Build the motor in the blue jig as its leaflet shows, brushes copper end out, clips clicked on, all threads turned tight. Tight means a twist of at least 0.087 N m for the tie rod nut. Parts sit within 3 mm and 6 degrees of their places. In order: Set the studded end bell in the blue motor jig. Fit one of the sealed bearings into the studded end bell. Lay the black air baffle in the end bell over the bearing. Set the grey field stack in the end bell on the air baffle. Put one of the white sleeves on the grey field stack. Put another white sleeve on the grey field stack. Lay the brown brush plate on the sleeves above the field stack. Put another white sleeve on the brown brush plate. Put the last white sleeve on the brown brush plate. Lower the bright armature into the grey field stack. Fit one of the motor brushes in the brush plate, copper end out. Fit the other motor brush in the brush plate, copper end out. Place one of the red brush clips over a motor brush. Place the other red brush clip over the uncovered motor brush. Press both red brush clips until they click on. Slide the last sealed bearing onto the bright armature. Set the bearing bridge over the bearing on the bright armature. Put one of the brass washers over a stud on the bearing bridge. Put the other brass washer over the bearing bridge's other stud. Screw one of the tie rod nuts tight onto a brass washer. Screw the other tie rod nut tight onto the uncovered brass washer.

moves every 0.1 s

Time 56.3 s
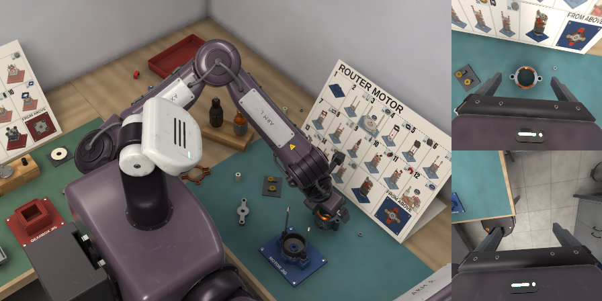C549 R599733334500600500558500418110e527662307 L563796460532590530568500426106e492688474

L499501501e502505501
Le502502499
hold
L499500500500499500500
L499504501
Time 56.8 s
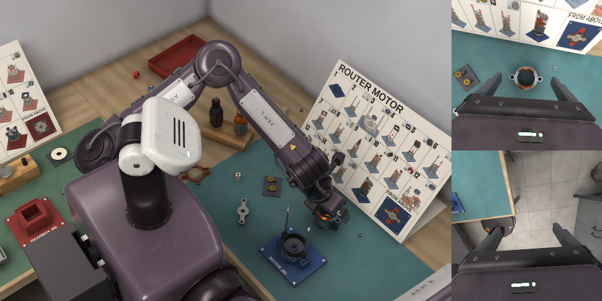C549 R599733334500600500558500418110e527662307 L563796460532590530568500427106e492689474

L499508501
L499513500e505515503
L498518500500499500500e506522506
L498519501e506521504
L499517500
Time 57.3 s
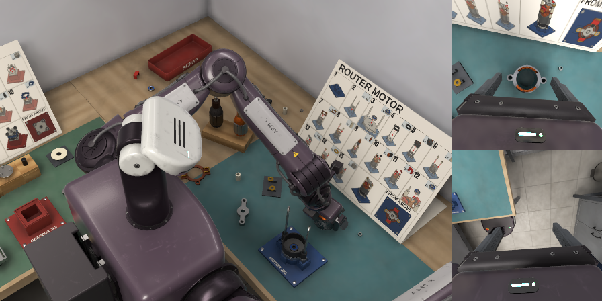C549 R599733334500600500558500418110e527662307 L563805460531590530569500428106e495697476

L499513500
L499508500e503512502
L498503500
L498500500
hold
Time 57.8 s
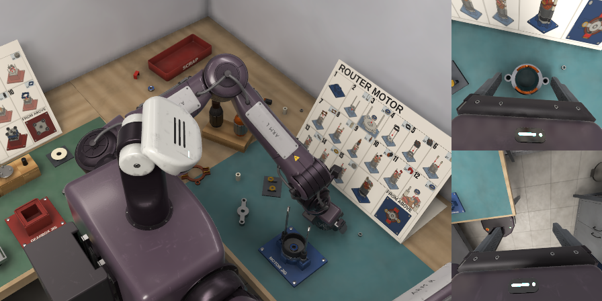C549 R599733334500600500558500418110e527662307 L563808460532590530569500428106e495701477

L499499500500500499460
L499499500500500500460
L498499501500500500460
hold
L499500500500500500460
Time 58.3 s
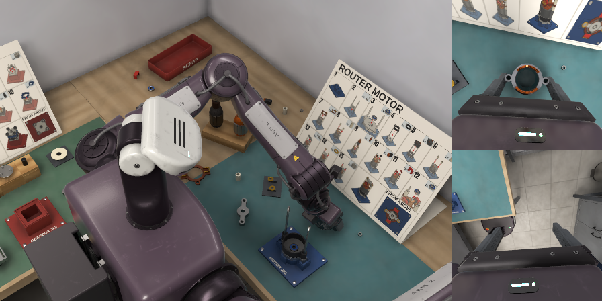C549 R599733334500600500558500418110e527662307 L563808460532590530569500428085e495701477

L499500500500500500490
L499500500500500500490
L499500500500500500490
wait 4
L499495500
L498489499
L497477497
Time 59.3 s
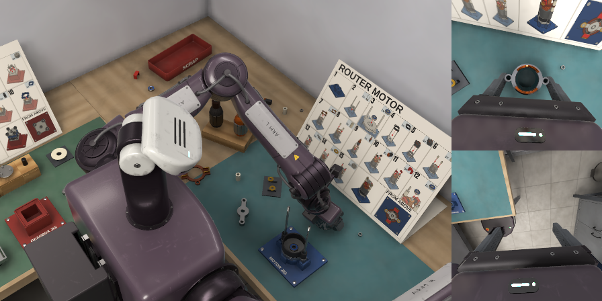C549 R599733334500600500558500418110e527662307 L564807460531590530569500427085e495700477

L494467493500501499500
L490459486
L486455480500501500500
L485453477500502500500e491473493
L485453476500502500500e490472491
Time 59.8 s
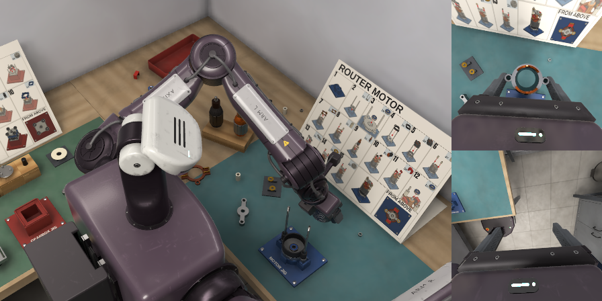C549 R599733334500600500558500418110e527662307 L558786451533590529567500426085e490687477

L485453476500502500500e489472489
L484454476500502500500e486467483
L482457474501502500500e486467480
L480464470501503500500e486469476
L480477468500503500500e490477478
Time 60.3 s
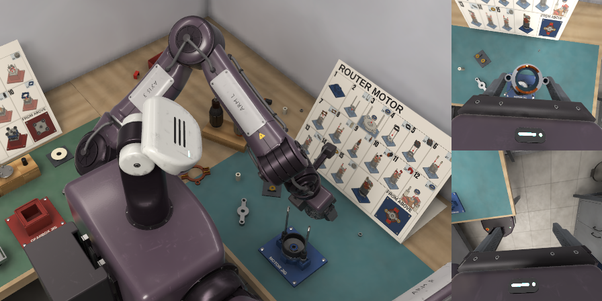C549 R599733334500600500558500418110e527662307 L550763437534590528564500423085e481670468

L481490469500502500500e498489483
L485499476500502500500e504497488
L490503485e505500492
L494501494e503501496
L497499498e501501499
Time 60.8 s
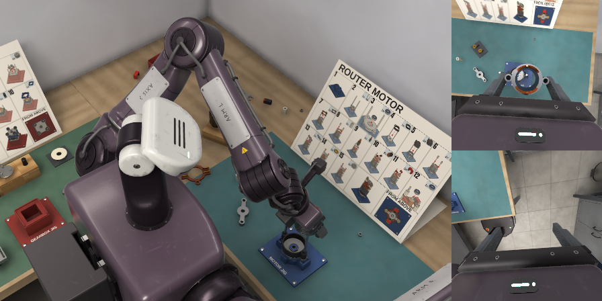C549 R599733334500600500558500418110e527662307 L543762426534590527562501421085e482667462

Le501500499
L498498500500500499500
hold
hold
L496498507
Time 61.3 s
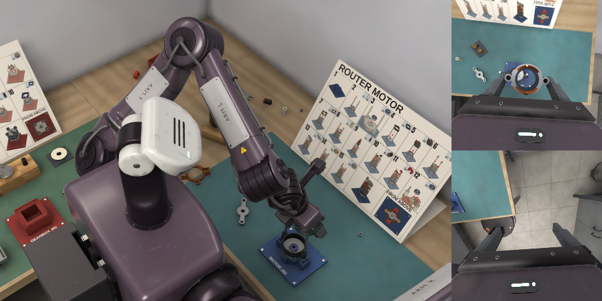C549 R599733334500600500558500418110e527662307 L543762426535590527562500421085e482667463

L493499514
L490501519
L490503519
L493504512500499500500
L497504504
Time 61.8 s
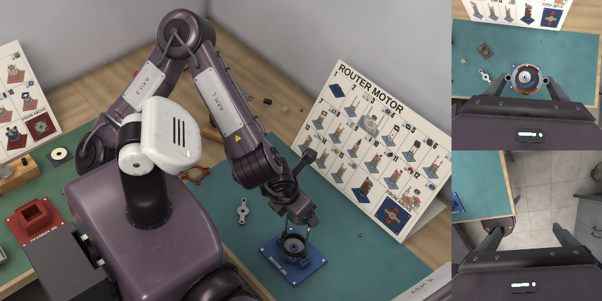C549 R598733335500600500558500418110e527662307 L540764434534590527562500421085e478668470

hold
hold
hold
L497498501
hold
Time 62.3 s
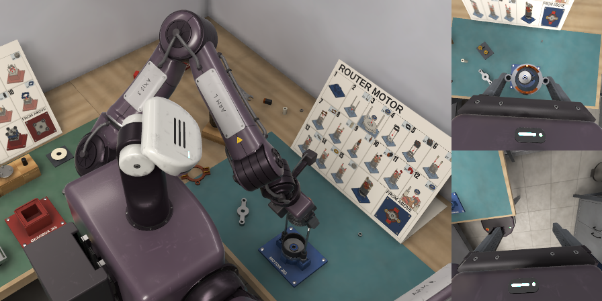C549 R599733334500600500558500418110e527662307 L540765434534590527562500422085e478668470

L497498501
hold
hold
L498498500
hold
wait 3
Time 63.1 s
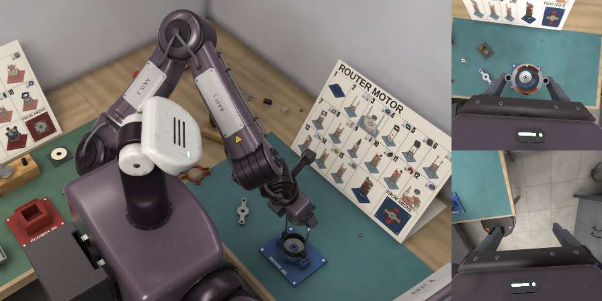C549 R599733334500600500558500418110e527662307 L539765435534590527562500422085e478668470

L498500500
L498502500500501499500
L498503500
L498503500
hold
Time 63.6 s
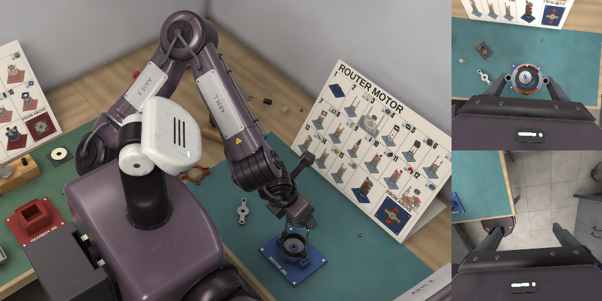C549 R599733334500600500558500418110e527662307 L539767435535590527562500421085e479669470

hold
hold
L498504500
L498513500e508505495
L498524500501500500500e514509493
L499532500e519515494
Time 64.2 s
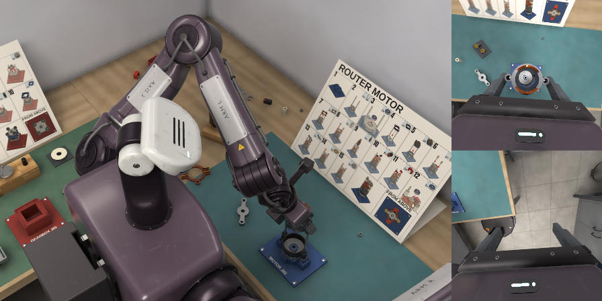C549 R599733334500600500558500418110e527662307 L539773435535590527562500421085e482671469

L499536500e521519495
L498536500e520520494
L498532500e517518494
L498524500
L498514500
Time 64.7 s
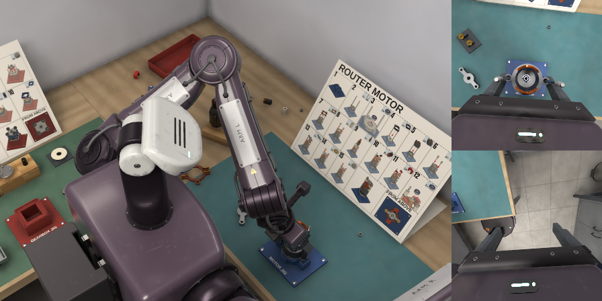C549 R599733334500600500558500418110e527662307 L540792435535590528562500421085e492681466

L498507500500499500510
hold
L498500500500500500500
hold
hold
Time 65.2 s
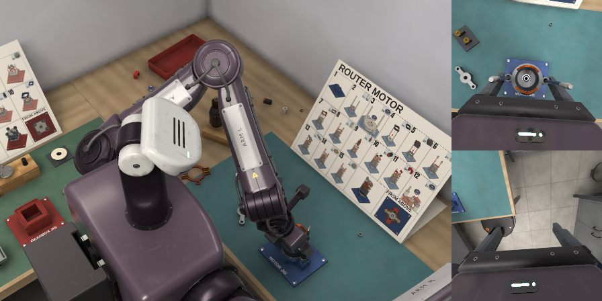C549 R599733334500600500558500418110e527662307 L540794435535590528562500422095e493683466

hold
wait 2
L498495501
L498490501
L499481500
L499472500
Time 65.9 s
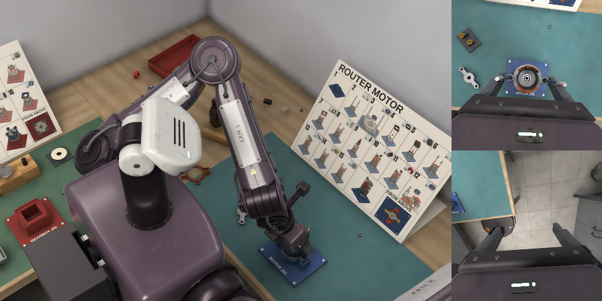C549 R599733334500600500558500418110e527662307 L540790435535590528562500421095e491680467

L499461500
L498454501e477476504
L495452505e472476507
L492453511499500501500e469480513
L486463523498500502500e465487522
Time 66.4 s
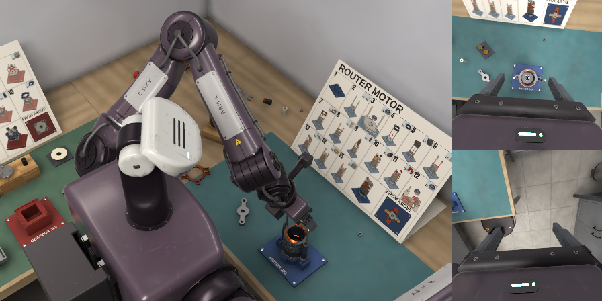C549 R599733334500600500558500418110e527662307 L538766437534590527562500421095e477668471

L481474534498500502500
L477489542498500503500
L475502545498500503460
L475515544498500503460
L476525541498500503460e473518528
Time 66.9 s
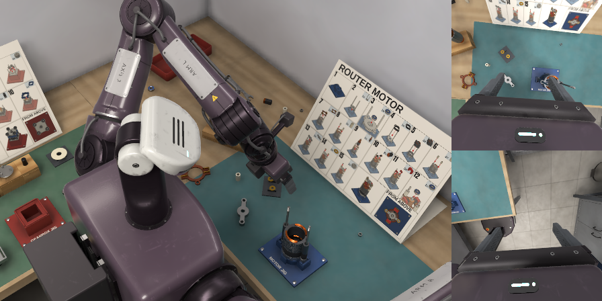C549 R598733334500600500558500418110e527662307 L527763459530593523562500421095e456671490

L478533537498500503500e478521524
L479537535498500503460e480524523
L480538534498500502463e480532525
L480538535498500502500e478540527
L479538535498500502500e475544524
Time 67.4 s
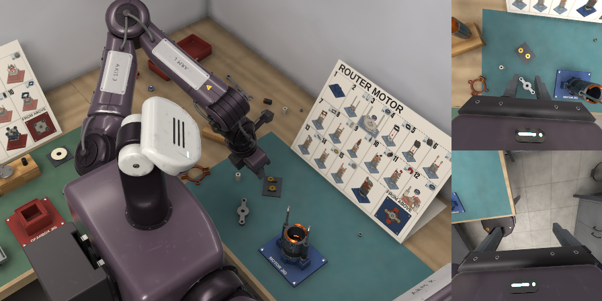C549 R599733334500600500558500418110e527662307 L516783479525595519561500421032e443687504

L480538535499500502500e474544519
L481537533499500502500e475544514
L483533529499500502500e477536509
L487525521499500501500e484522504
L492515513e492511501
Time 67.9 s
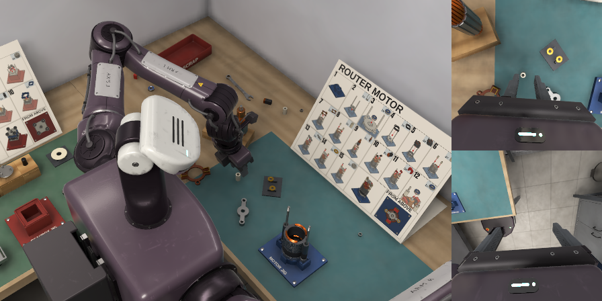C549 R598733335500600500558500418110e527662307 L507802496521596516561500421032e430707511

L496506505500500500500
hold
hold
hold
hold
hold
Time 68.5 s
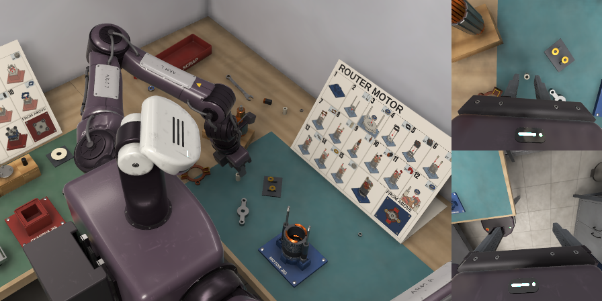C549 R599733334500600500558500418110e527662307 L507804497521597516561500421032e429708511

L500504500
L500509500e505508501
L500514500e504513502
L500516500
L500513501
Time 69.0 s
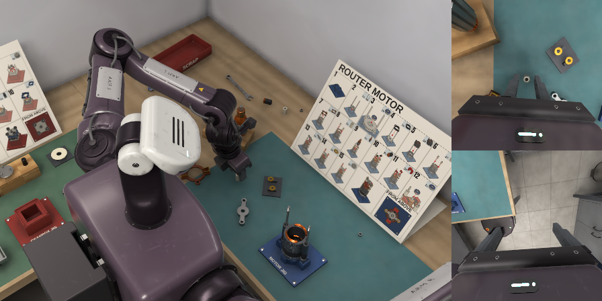C549 R599733334500600500558500418110e527662307 L507809497521597516561500421032e430712512

L499509500
hold
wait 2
L499499500500500500468
hold
hold
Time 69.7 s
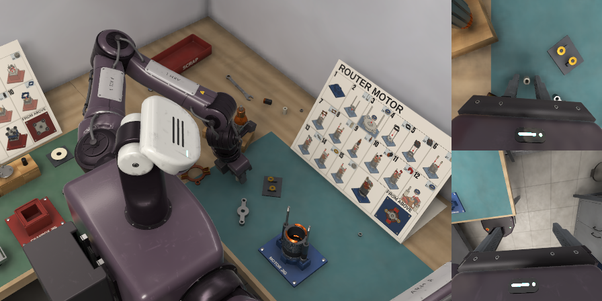C549 R598733334500600500558500418110e527662307 L507812497521597516561500421032e431713512

hold
hold
hold
hold
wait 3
L499495499
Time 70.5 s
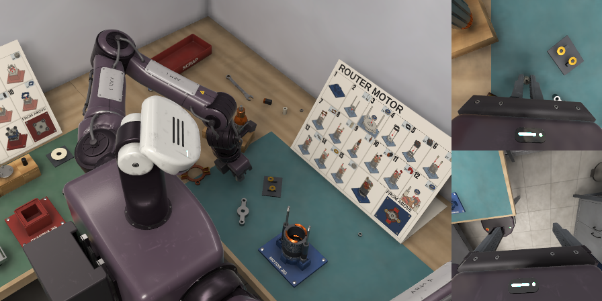C549 R599733334500600500558500418110e527662307 L507812497521597516561500421013e431713512

L499490498
L502483494
L505477487
L509472477
L512470468
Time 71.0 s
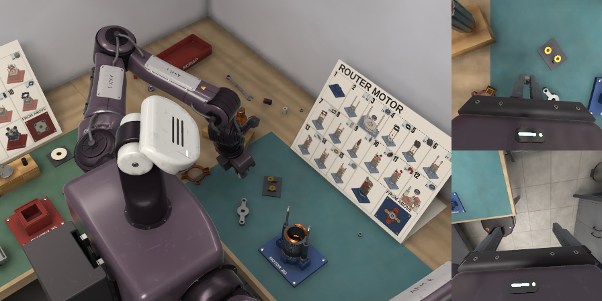C549 R598733334500600500558500418110e527662307 L509803493521596516561500421013e433709512

L515469463
L516470461e538476492
L517470461e539467486
L516470461e537461480
L515469460e533461476
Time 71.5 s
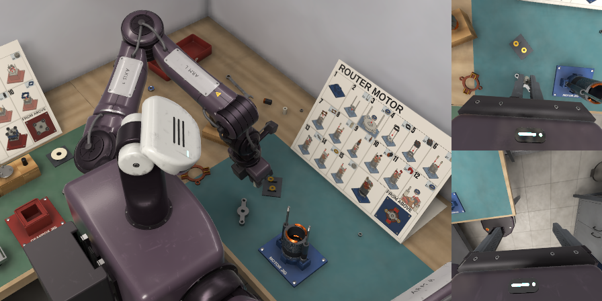C549 R599733334500600500558500418110e527662307 L519785470521596516561500421013e453694505

L516469461e529460471
L516470461e527467470
L516471461e525475472
L515475463499500500500e521475469
L514480467e518478470
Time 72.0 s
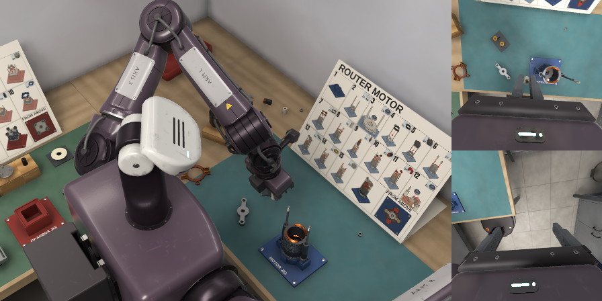C549 R599733334500600500558500418110e527662307 L528769449520597516561500421013e467675488

L510486474
L506493483
L502497493
hold
hold
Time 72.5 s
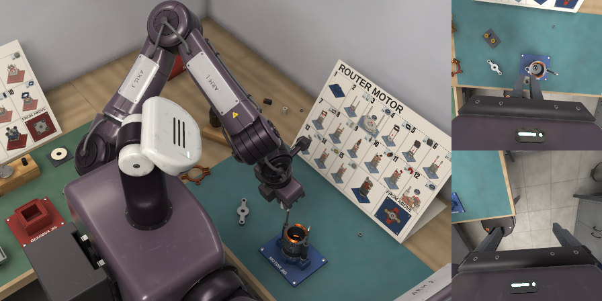C549 R599733334500600500558500418110e527662307 L531765440520597516561500421013e471672482

L498500500
hold
hold
L503500502
L507501505
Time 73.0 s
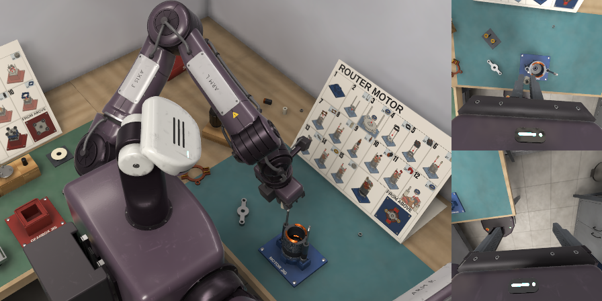C549 R599733334500600500558500418110e527662307 L532765440520597516561500421013e472672482

L507503505
L505503503
L501501501501500499500
L499500500
hold
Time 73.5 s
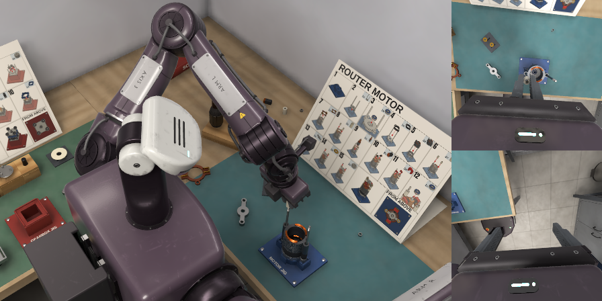C549 R599733334500600500558500418110e527662307 L535767442521596517561500421013e473673481

hold
hold
L498502501
L498504501
L498504500
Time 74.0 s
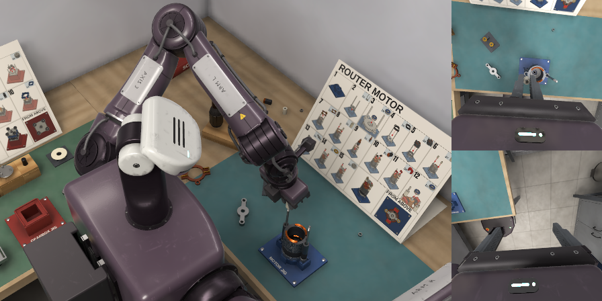C549 R599733334500600500558500418110e527662307 L535768442521596516561500421013e474674482

L498504500499500501500
hold
L499500501500500500500
hold
hold
L498506500
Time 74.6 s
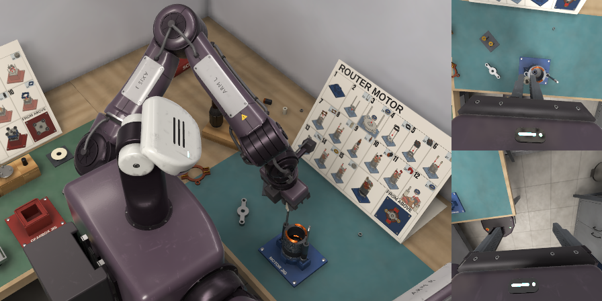C549 R599733334500600500558500418110e527662307 L535769442520597516561500421013e474674482

L498514500
L498523500
L498530500
L498530501e513512498
L498524501
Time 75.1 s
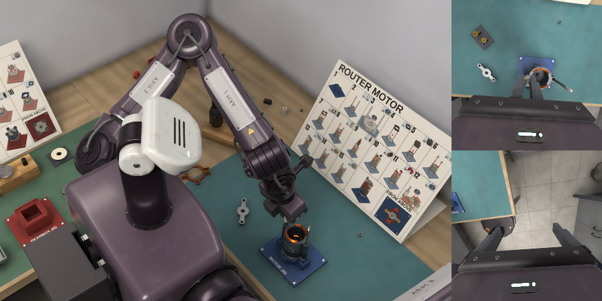C549 R599733334500600500558500418110e527662307 L535782442520597516561500421013e480680482

L498514500
L498507500500500499511
hold
hold
L499500501
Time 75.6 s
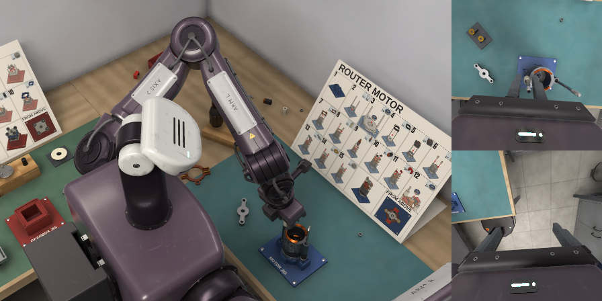C549 R599733334500600500558500418110e527662307 L535786442521597516561500421024e481682482

hold
hold
hold
L498495500
L498490500
L498481500
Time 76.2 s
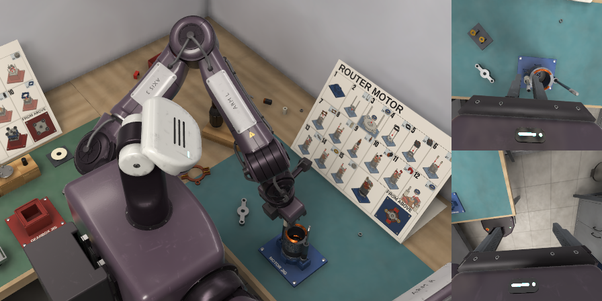C549 R599733334500600500558500418110e527662307 L535785442521596516561500421024e480681482

L499473500
L499463502
L499457506
L500459516
L501468527500500500509e476488506
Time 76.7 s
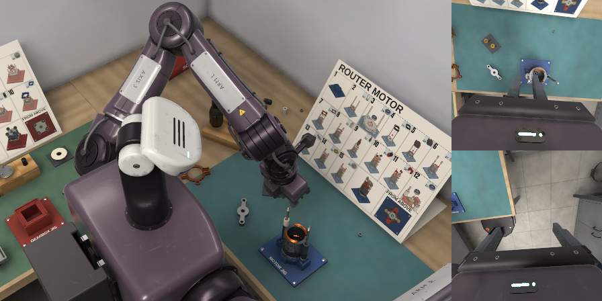C549 R599733334500600500558500418110e527662307 L535765445521596516561500421024e470673484

L501484539
L502498548
L503507553
L503511554
L503512554
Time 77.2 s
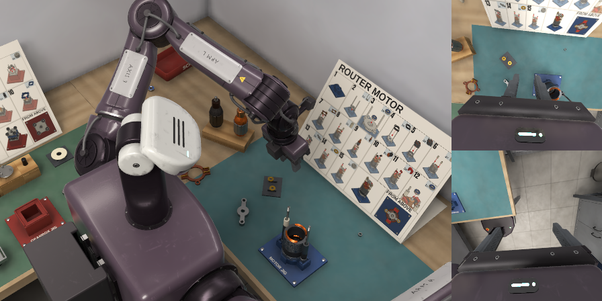C549 R599733334500600500558500418110e527662307 L537764471521597516561500421033e459676493

L502512553e490510511
L502512553
L503511553
L503513553e498520513
L503515553e501523513
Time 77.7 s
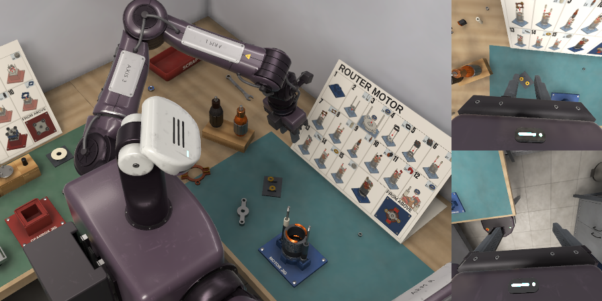C549 R599733334500600500558500418110e527662307 L540770498521597516561500421033e454684500

L502516553e503525512
L502516552501500500500e505522509
L503517551e509522507
L503517550e512522505
L502520549
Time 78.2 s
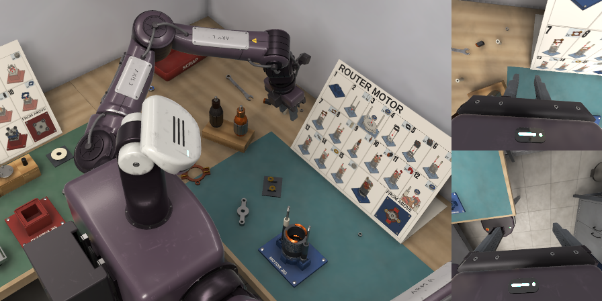C549 R599733334500600500558500418110e527662307 L543781530520597516561500421033e457696505

L503524548e519524501
L503528546e523528499
L503531543e528530495
L503531539e533534490
L502529534e535538487
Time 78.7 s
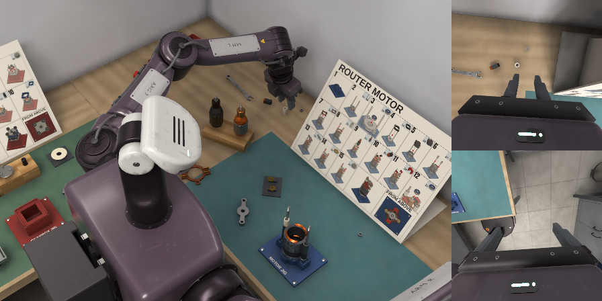C549 R599733334500600500558500418110e527662307 L545797555520597516561500421033e469711503

Re503499503 L501522524e532533484
L500514513e524525484
L501505505e516515489
L500499500e508506494
L498499498500500500500e505502497
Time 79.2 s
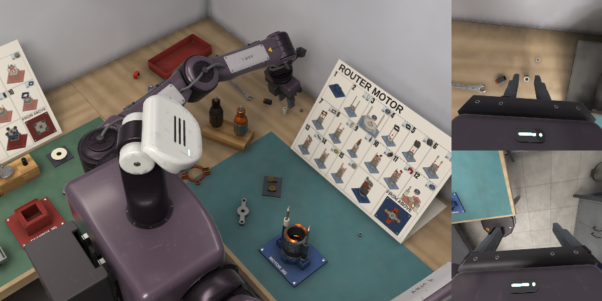C549 R599733334500600500558500418110e527662307 L546804563520597516561500421033e479721498

Le504502497
hold
hold
hold
L497499497
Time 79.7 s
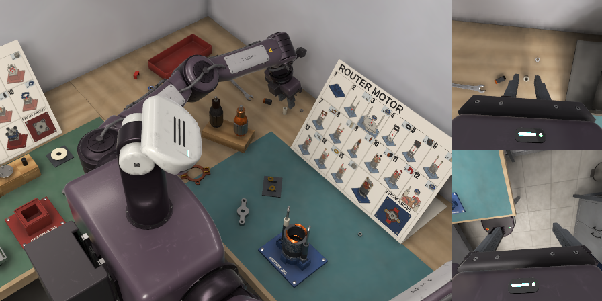C549 R599733334500600500558500418110e527662307 L546804563520597516561500421033e479721498

L496499497
hold
hold
hold
L497504498
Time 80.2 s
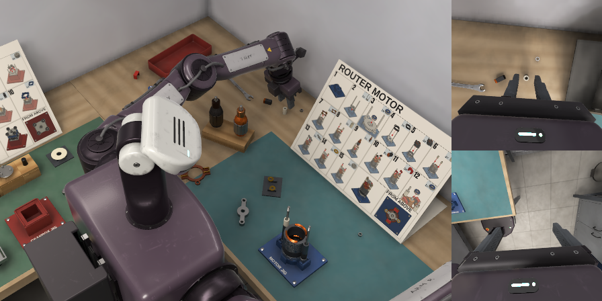C549 R599733334500600500558500418110e527662307 L546804562520597516561500421033e478720499

L496509498
L496514498
L497516498
L497513498
L497509499
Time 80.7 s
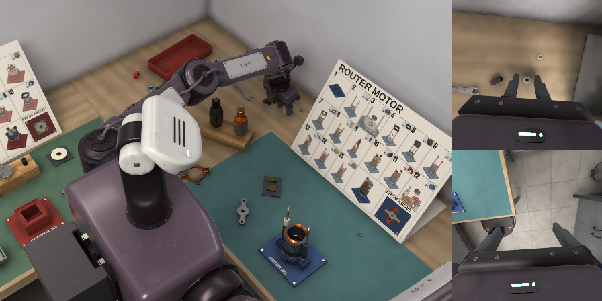C549 R599733334500600500558500418110e527662307 L545811562520597516561500421033e478724498

L498503499
L498500498
hold
L497499498500500500468
hold
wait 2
